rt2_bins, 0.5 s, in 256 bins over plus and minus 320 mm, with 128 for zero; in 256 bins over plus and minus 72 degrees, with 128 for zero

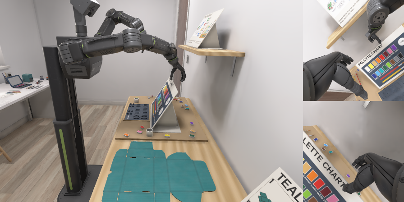R 643 20 304, -15 0 -99, 97 19 -14, 59, tips 13 5 105, 18 76 105, 3 76 105, -10 73 102, -23 76 91. L 457 185 459, 0 0 -100, -100 0 0, 81, tips 13 10 103, 18 -89 104, 3 -90 105, -11 -90 102, -24 -88 86. Base. Camera 478 -1075 563, 0 93 -36, 100 1 3

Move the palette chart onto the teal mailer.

0 128 129 128 128 128 129 122 128 132 128 128 126 128 128 126 128 128 127 128 128 127 128 128 128 128 128 128 128 0 128 128 128 128 128 128 128 128 128 128 128 128 128 128 128 128 128 128
